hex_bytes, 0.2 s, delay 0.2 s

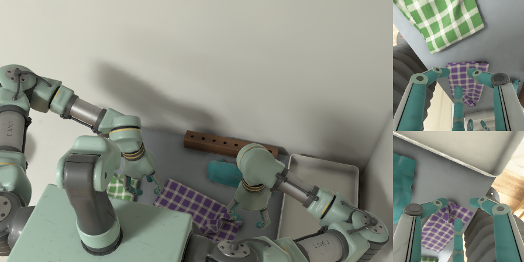R 152 1123 656, 4 100 -1, -39 1 -92, 50, tips 0 -33 147, 28 16 146, -29 16 146. L -132 1122 749, 17 98 -4, 5 4 100, 39, tips 0 28 147, 24 -14 147, -24 -14 146. Camera 1205, 0 76 65, 100 0 0

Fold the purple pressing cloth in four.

800800800800800800A688008008008008008008008008007AA8268A67EE89B7F6B86800800800800800800800800800
